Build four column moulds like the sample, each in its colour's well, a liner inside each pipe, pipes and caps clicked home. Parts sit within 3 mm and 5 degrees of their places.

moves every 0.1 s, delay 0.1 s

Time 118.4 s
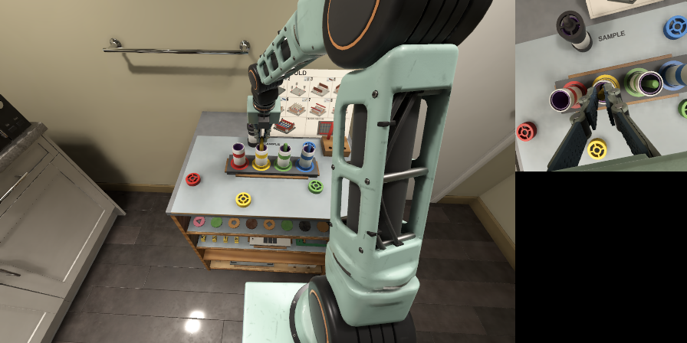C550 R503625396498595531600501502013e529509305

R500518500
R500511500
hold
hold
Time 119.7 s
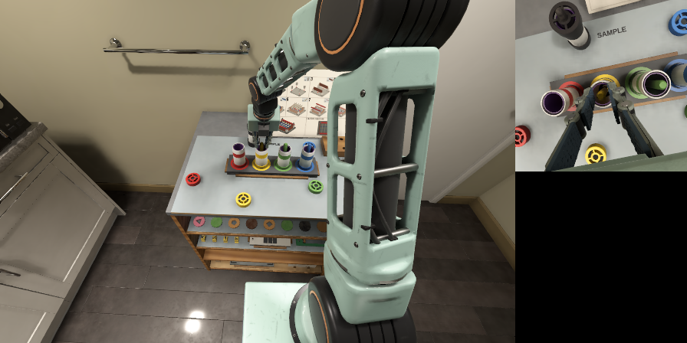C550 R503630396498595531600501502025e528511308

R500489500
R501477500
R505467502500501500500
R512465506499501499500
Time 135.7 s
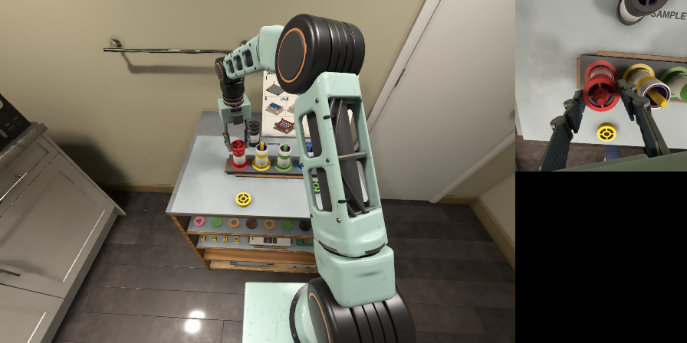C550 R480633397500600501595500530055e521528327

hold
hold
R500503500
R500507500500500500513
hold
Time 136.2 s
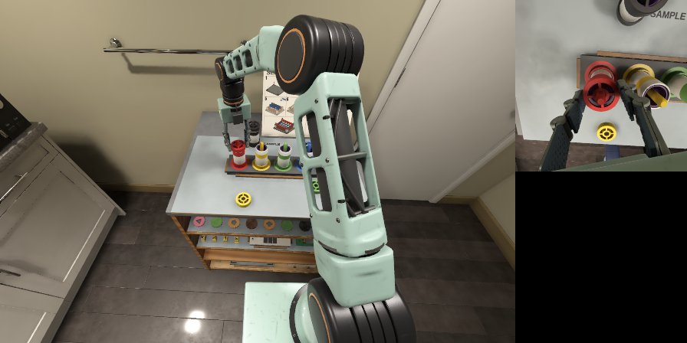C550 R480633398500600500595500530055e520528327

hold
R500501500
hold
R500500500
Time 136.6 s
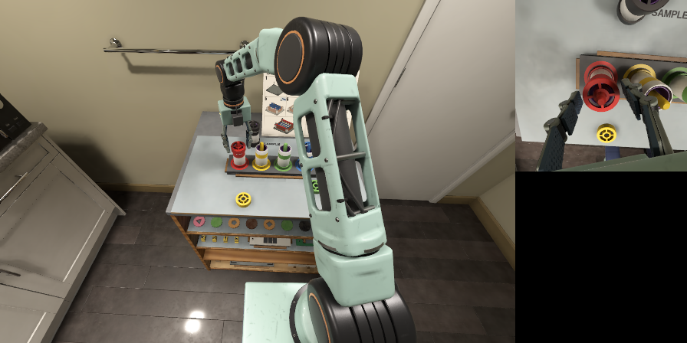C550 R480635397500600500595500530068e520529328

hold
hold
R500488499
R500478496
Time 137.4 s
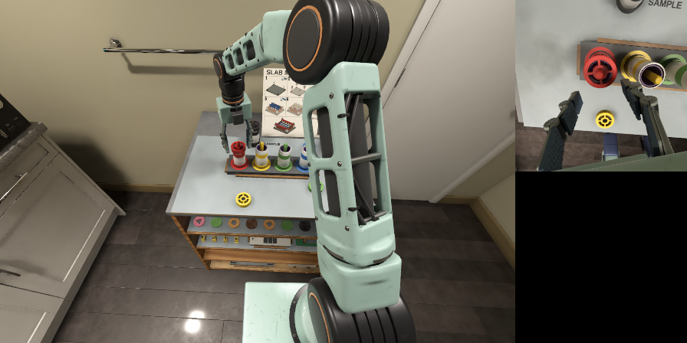C550 R481627390500600501595500532069e522521320

R506521452499497500500e508484481
R505525455
R505526458499498500500
R505525464499497500500
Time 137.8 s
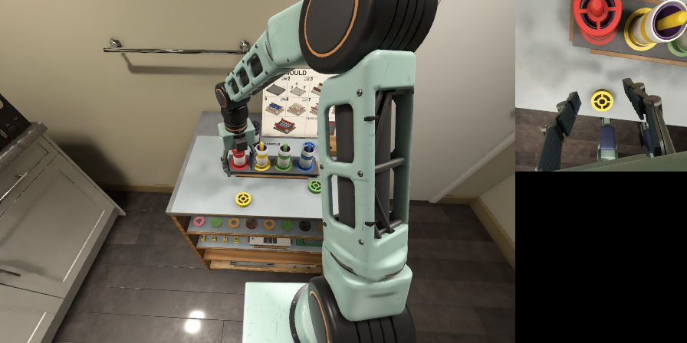C550 R484637367500600501593500536075e525513311

R504525471
R503523477500499500500
R501520485500499500500
R501517492
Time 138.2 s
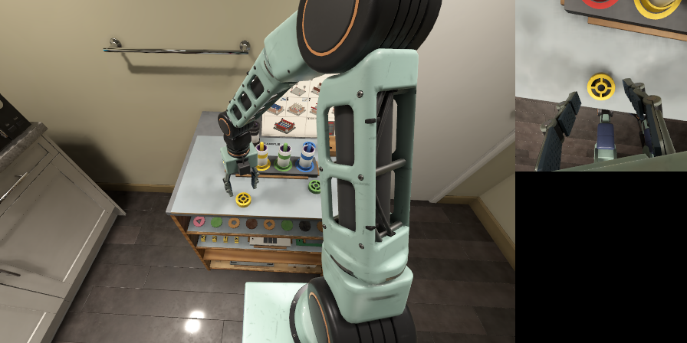C550 R486647355500600501592500538075e524512309

R501510497
hold
hold
hold
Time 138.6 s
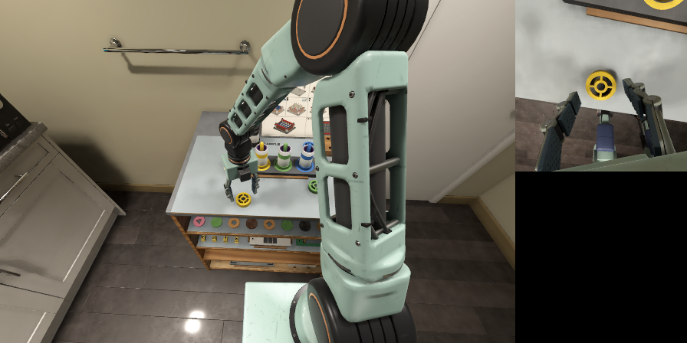C550 R486651354500600500592500539075e523513311

hold
hold
R500509500
R500518500
R500522500
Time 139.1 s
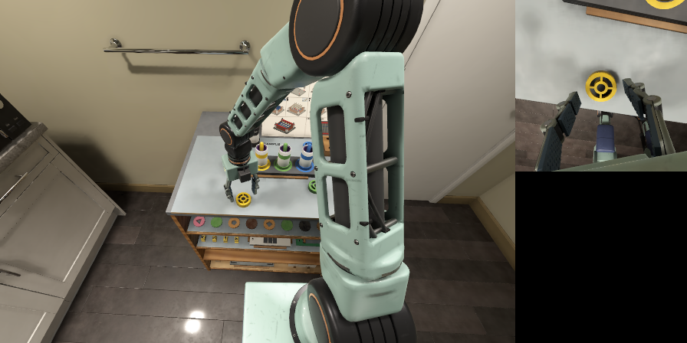C550 R486653354500600500592500539075e523514312

R500518501500500500471
R500511500
R500505500
hold
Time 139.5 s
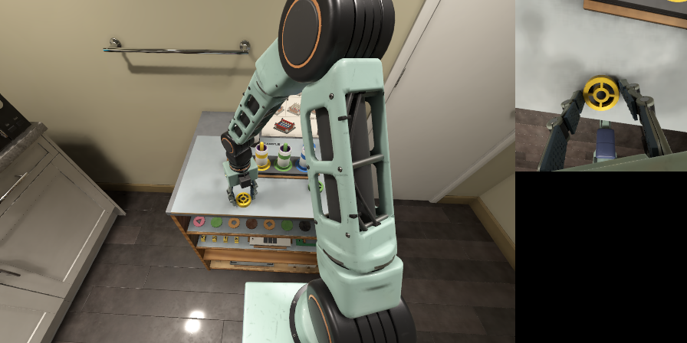C550 R486660354500600500592500539057e520518316

hold
R501490502
R502478505
R505470512500499500500
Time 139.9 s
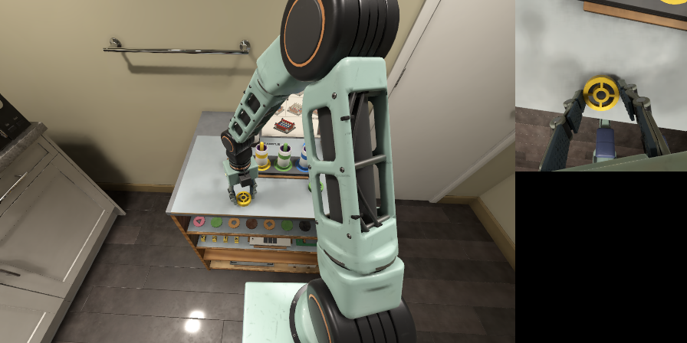C550 R486657355500600500592500539056e521517315

R508468519
R510465527
R512463531
R514463533500499500500
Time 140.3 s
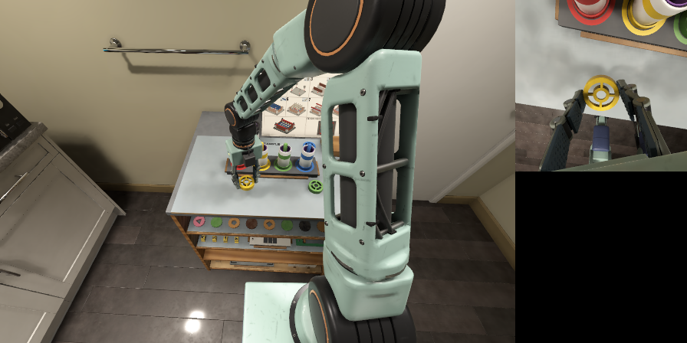C550 R490642364499600500592500540056e526513311

R514464535
R514467536500499500500
R514469537
R514474535500499499500
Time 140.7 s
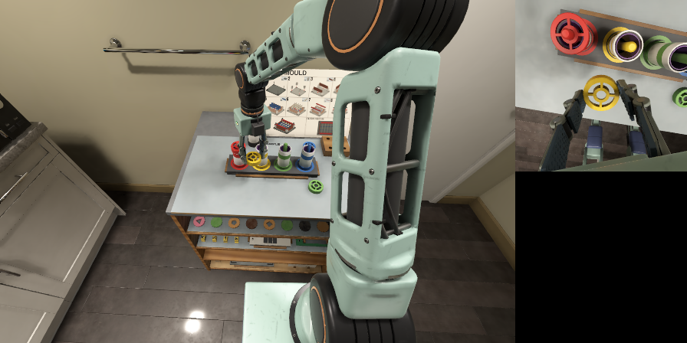C550 R496627380499600500591501541056e531513311

R514479533
R513487530501499500500
R510496525
R506505517
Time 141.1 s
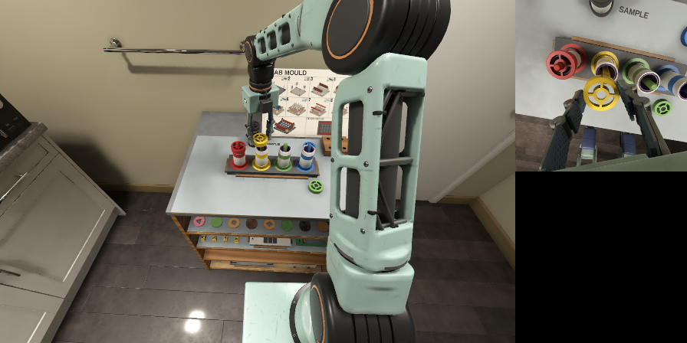C550 R501619393499600500591501542056e533517317

R503512509
R501510503
hold
hold
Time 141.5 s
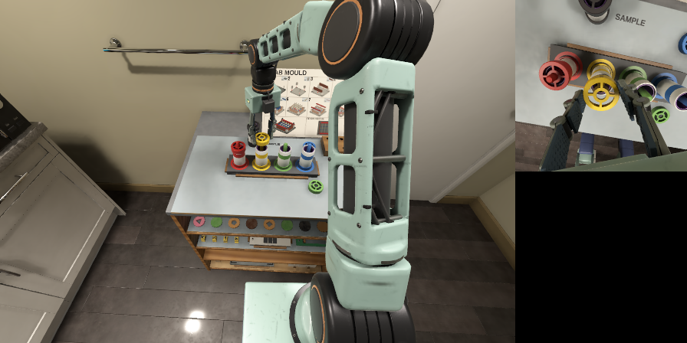C550 R503622397500600500591500542056e533520321

hold
R500505500
R500511499
R500517500
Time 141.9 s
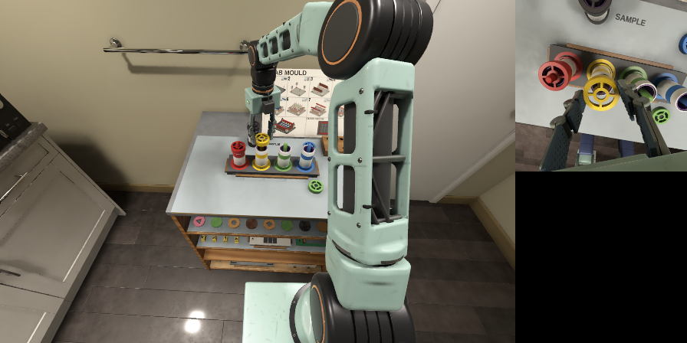C550 R503624397500600500591500542056e533520321

R500520500
R500520500
R500518500
R500517499e503507507
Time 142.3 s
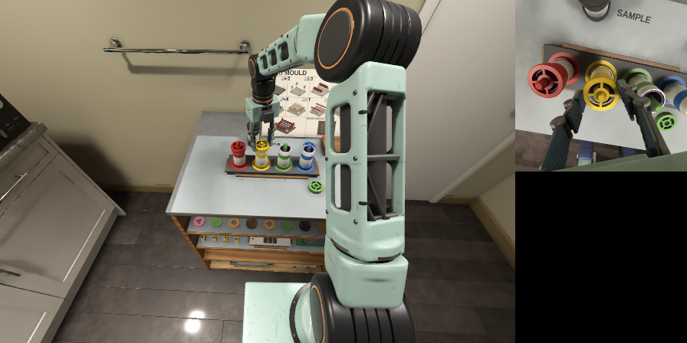C550 R503631397500600500591500542056e533523323

R500516499
R500518499
R500520499
hold
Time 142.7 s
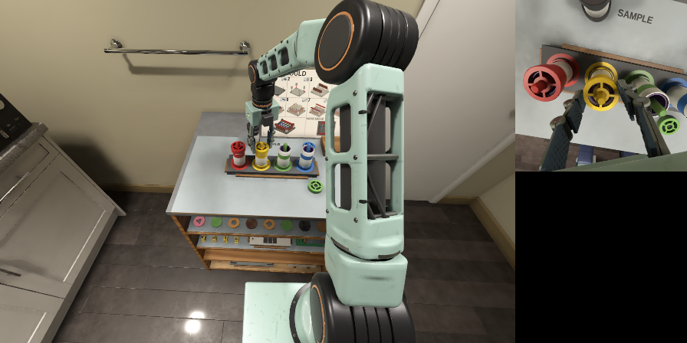C550 R502634398499600502591500542056e533524326

R501516499
R501505499
R501494499
R500492499
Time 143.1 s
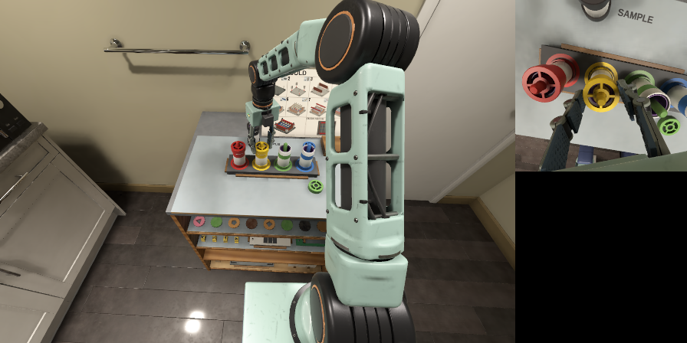C550 R503634397499600501591500542055e534524324

R500493500
hold
hold
R500504500
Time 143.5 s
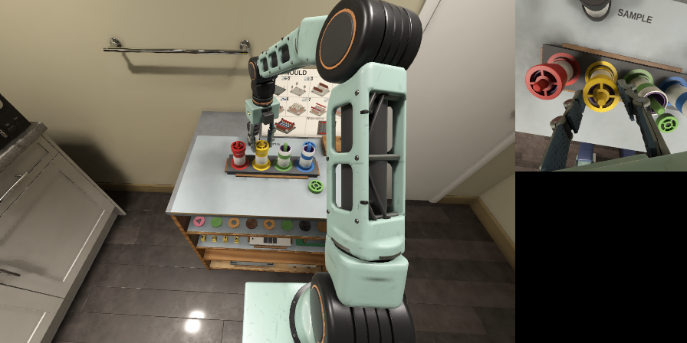C550 R503632397499600501591500542055e534523324

R500507500500500500513
R500506500
hold
hold
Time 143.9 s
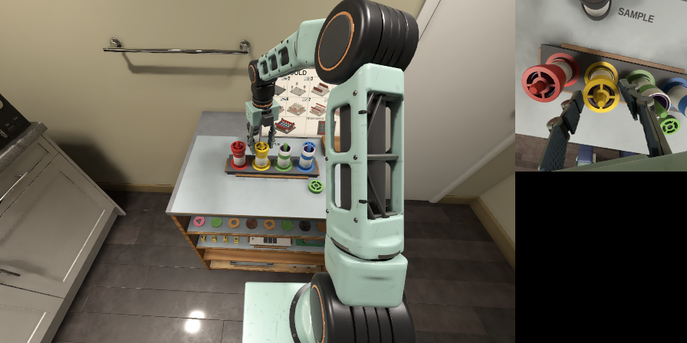C550 R503635397499600500591500542068e534524325

hold
hold
R501488500
R503476501500498500500
R510468505500496500500
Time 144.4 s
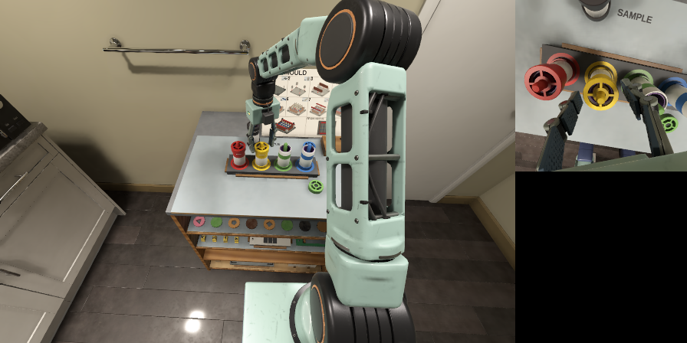C550 R503633397499600500591500542069e534523324

R520467510499495500500
R532472517499493500500
R541481521500491500503
R546490524500491500500
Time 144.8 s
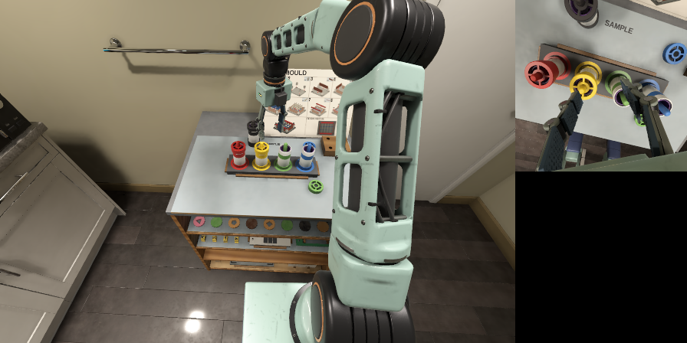C550 R513618403499600500586500551069e538521322

R548495525500491500504
R549499526500490500500
R548503525500490499500
R547511524500491499500
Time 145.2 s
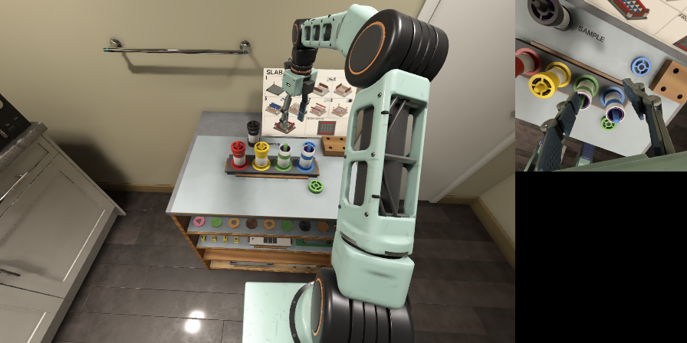C550 R534616413499600500578501563074e546528327

R545519523501491499500
R539530520501492500500
R531537516501493500500
R521542512501494499500
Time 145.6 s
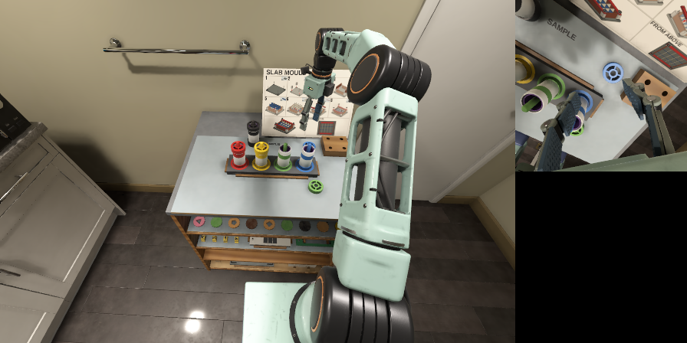C550 R550624422499600500570501571074e553541335

R513542508501494499500
R506537504501495500500
R503532501500497500500
R500527500500498499500
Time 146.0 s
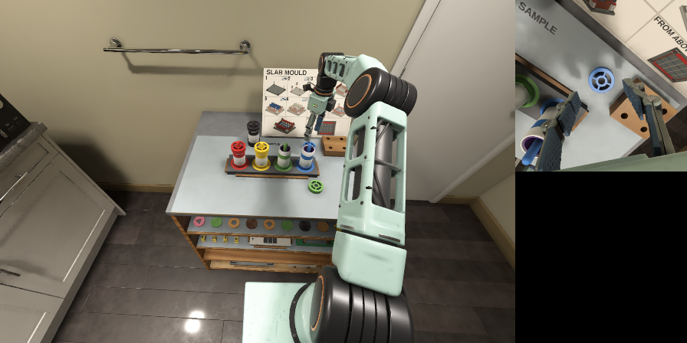C550 R558643426499600500563501578074e557552340

R499520501501498499500
R499511500
hold
hold
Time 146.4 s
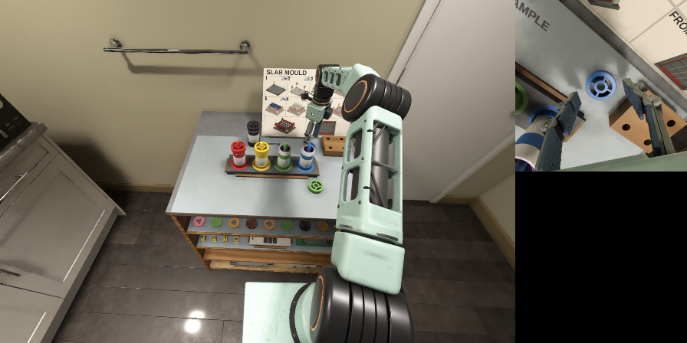C550 R557651426500600500561500579074e557555341

hold
hold
R500508500
R500517500
R500522500
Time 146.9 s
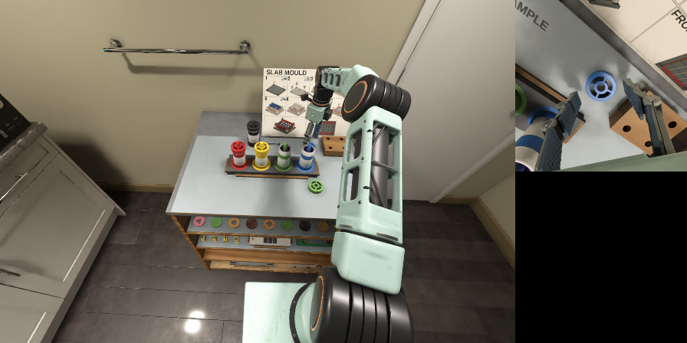C550 R557653426500600500561500579074e557556342

R500519500500500500471
R500511500
R500504500
R500501500
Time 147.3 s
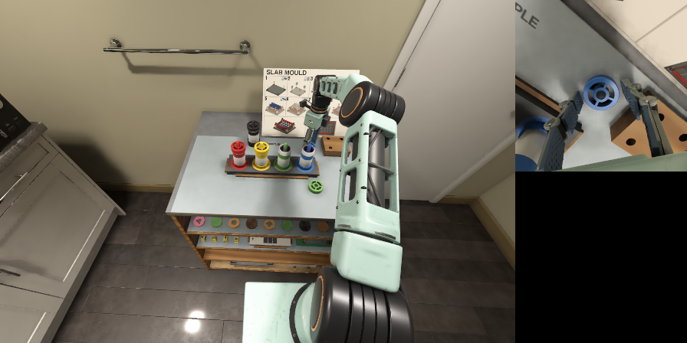C550 R557659426500600500561500579067e557559343

hold
hold
hold
hold
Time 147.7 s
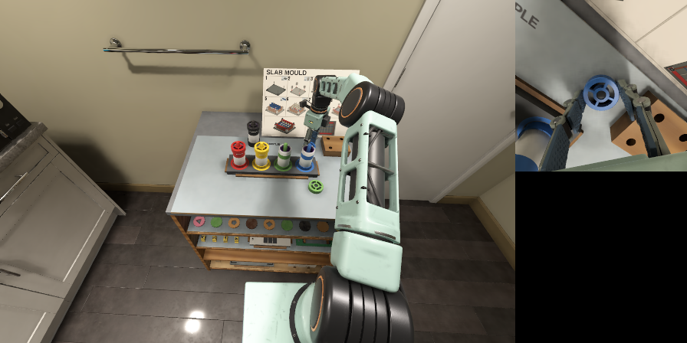C550 R557659426500600500561500579056e557560343

R500489500500501500500
R500477500500502500500
R500466500500504500500
R500461500500505500500e501484494
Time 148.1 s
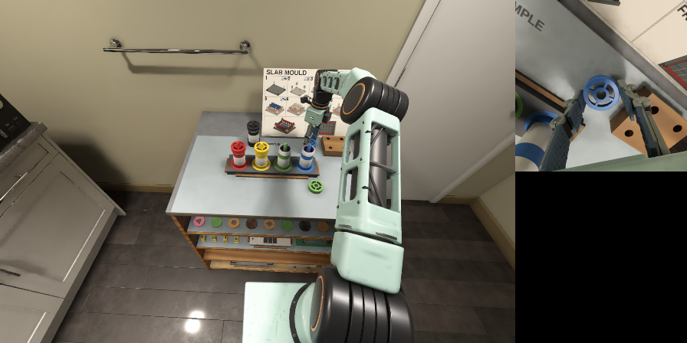C550 R557653426500600501563500577055e557557342

R499455498499506500500
R498451494499506501500
R496451489500507500500
R495454483500508500500
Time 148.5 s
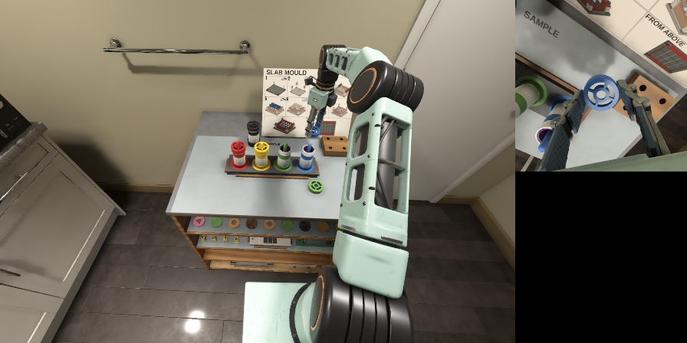C550 R557633424499600500570500571055e556548338

R492462473499509500500
R489474464499509500500
R487486460499509500500
R487496461499509501500
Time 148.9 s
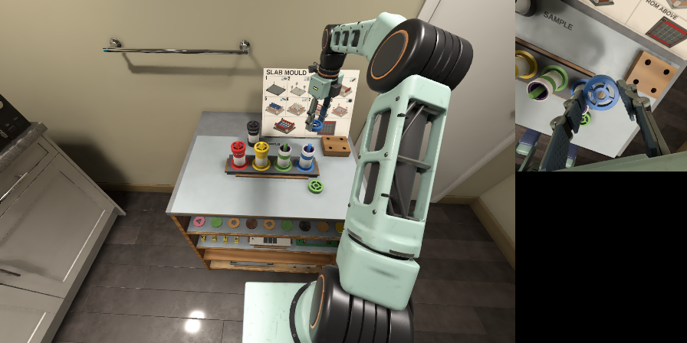C550 R553619411500600501579499561055e555531327

R489503466499508501500
R491505472499506500500
R493508481499505500500
R496510489
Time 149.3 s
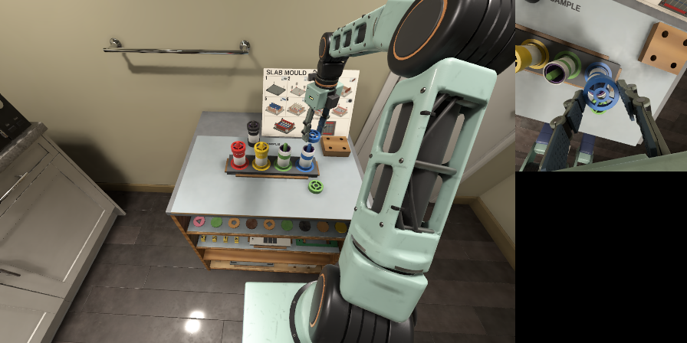C550 R548620397500600500585500553055e553519316

R498508495
R499502499500501500500
hold
R500500500
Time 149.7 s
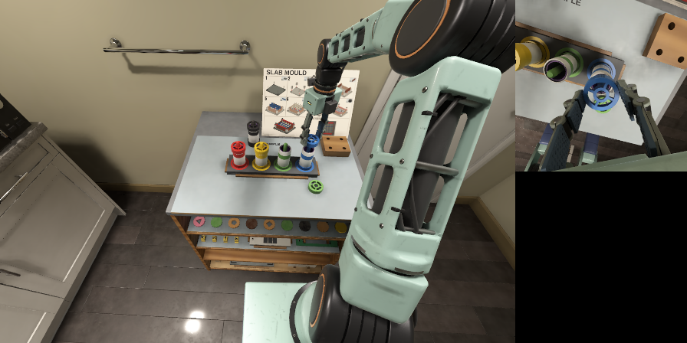C550 R548622395500600500586500550055e553518315

R500501500
R500505500
R500510500
R500516500
R500520500
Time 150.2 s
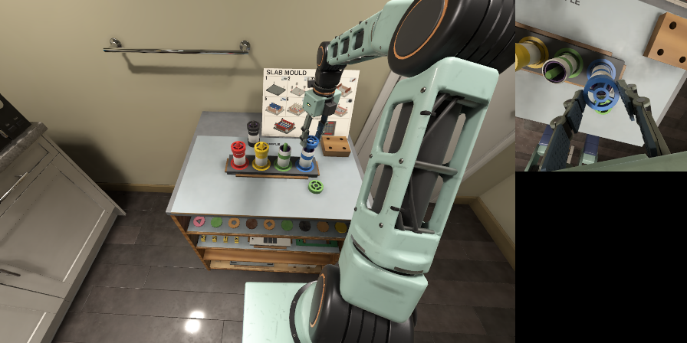C550 R548624395500600500586500550055e553518316

R500520500
R500518500
R500516500
R500516499
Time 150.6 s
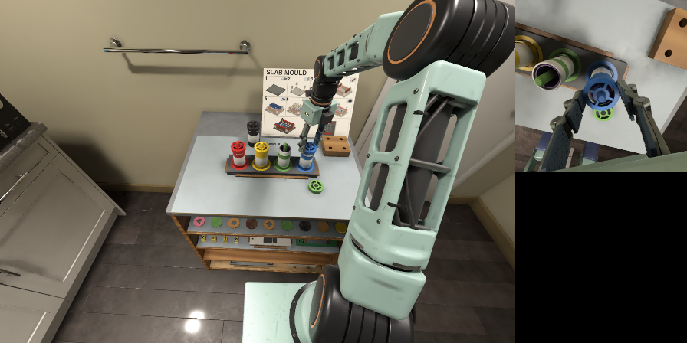C550 R547633395500600500586500550055e553521319

R500517499
R500519499
R500519499
R500516499499499500500
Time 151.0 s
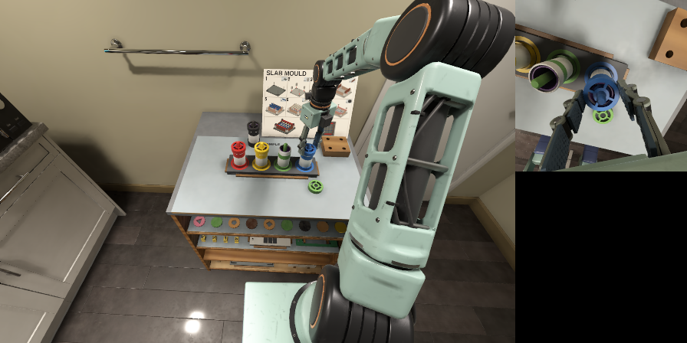C550 R548634396500600501587499550056e553522320

R500504499
R500494500
R500492500
R500493500
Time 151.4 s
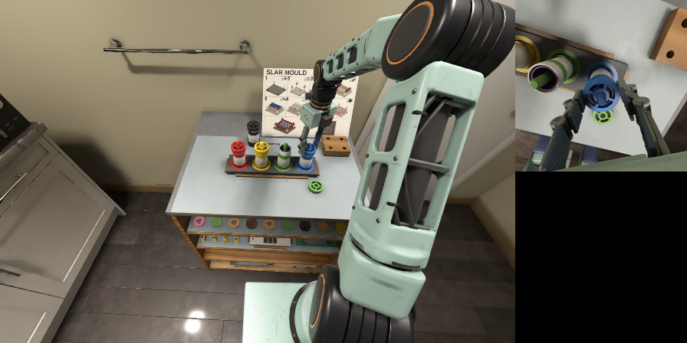C550 R548634395500600500586500551055e553521318

hold
hold
R500503500
R500506500500500500513
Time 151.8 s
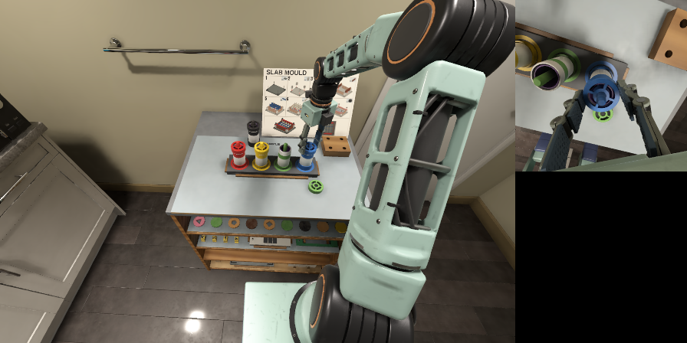C550 R547633395500600500586500551055e553521318

R501505500
hold
hold
hold
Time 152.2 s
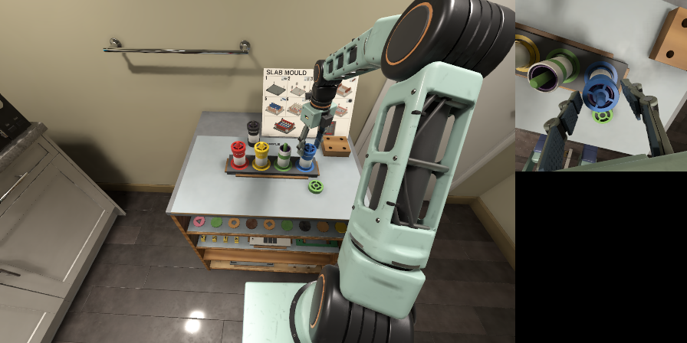C550 R548634395500600500586500551068e553521319

hold
R500490500
R500480497e502492490
R504478486500502500500
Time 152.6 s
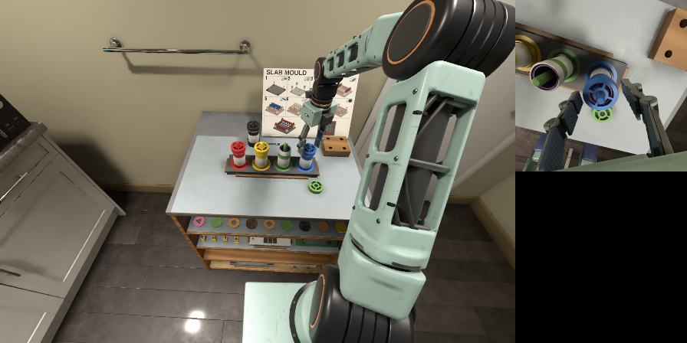C550 R548632395500600500586500551068e553521318

R508482474500503500505
R511491464500503500500
R513500459500503500506
R512515461499503501500
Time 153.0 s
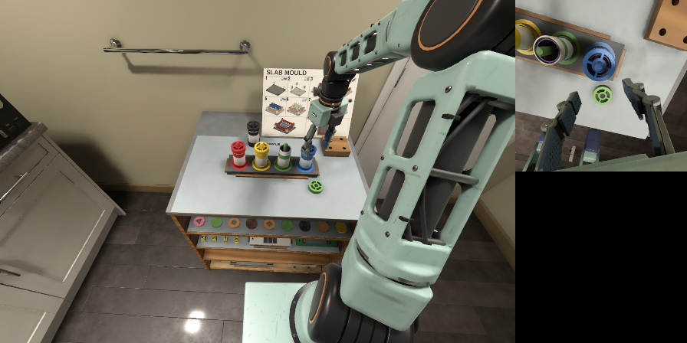C550 R552626383500600501588499547075e554513308

R510528469499503501500
R506535480499502500500
R503536488
R502533494500501500500
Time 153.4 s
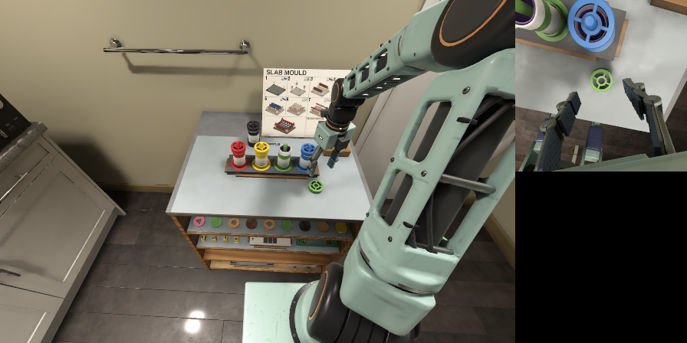C550 R555637371500600500590500544075e555510303

R501529497500502500500
R500522499
R500517500
R500509500
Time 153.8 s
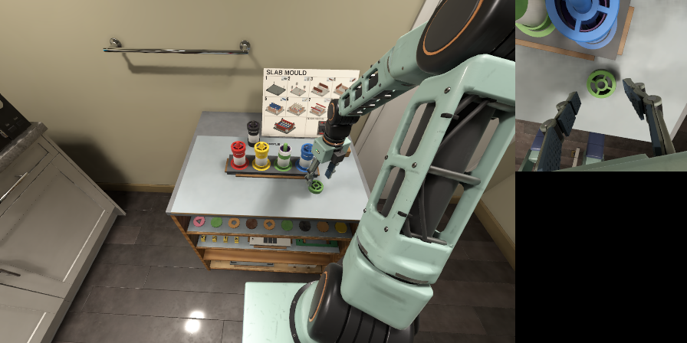C550 R556649370500600500590500543075e557515309

hold
hold
hold
R500509500
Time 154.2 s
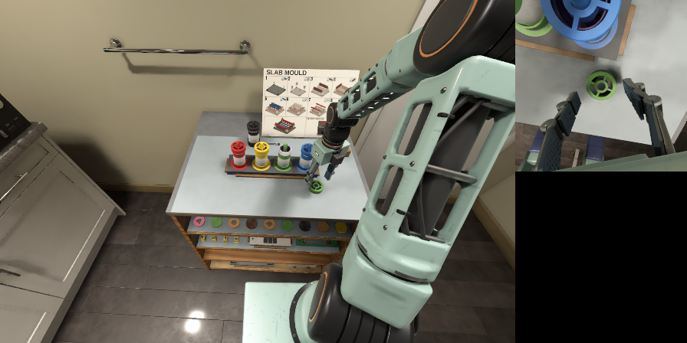C550 R556651370500600500590500543075e557516311

R500517500
R500520500
R501518500500500500470
R500512500
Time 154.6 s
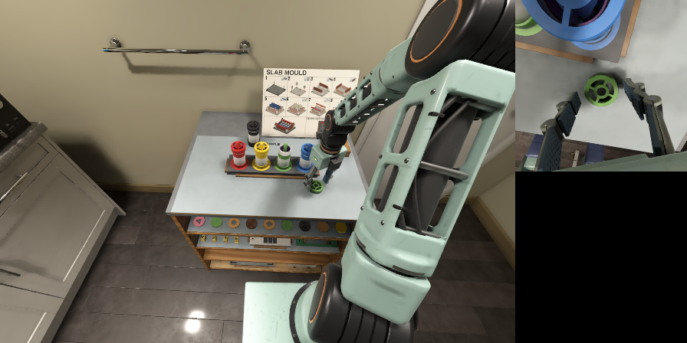C550 R556658370500600500590500543075e558519314

hold
hold
R500500500
hold
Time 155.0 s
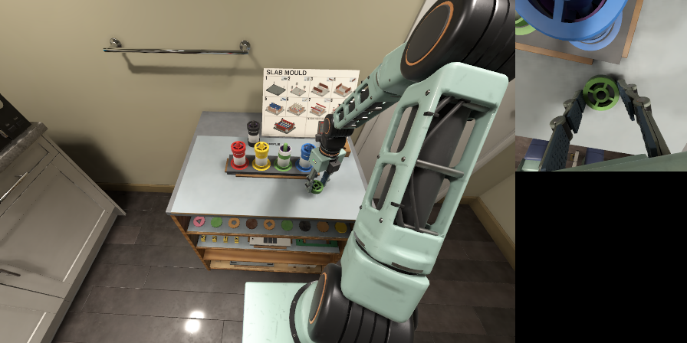C550 R556660370500600500590500543056e558520316

hold
hold
hold
R500488500
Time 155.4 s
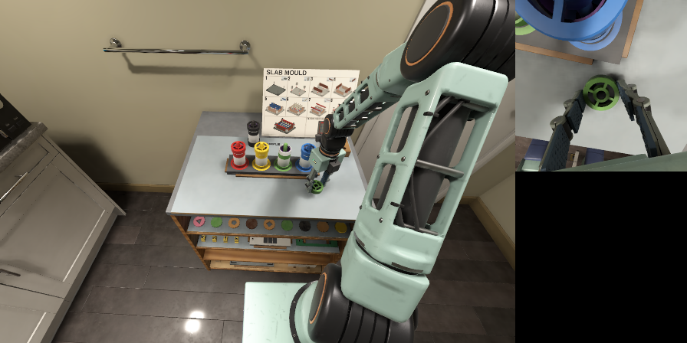C550 R556660370500600500590500543055e558520316

R500474500
R500463500
R499457501500501500500
R497451503
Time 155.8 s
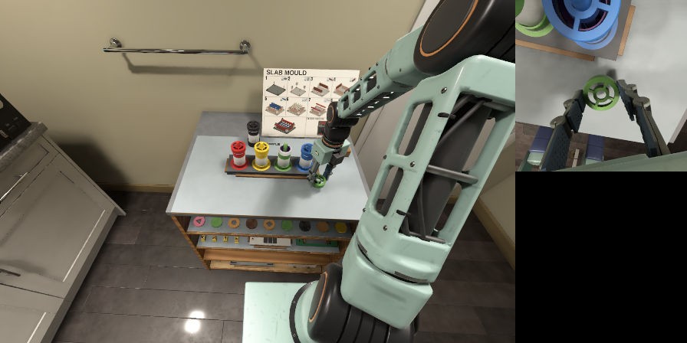C550 R556647370500600501591500542055e557515310

R493448506
R486450512
R478456519
R470468527
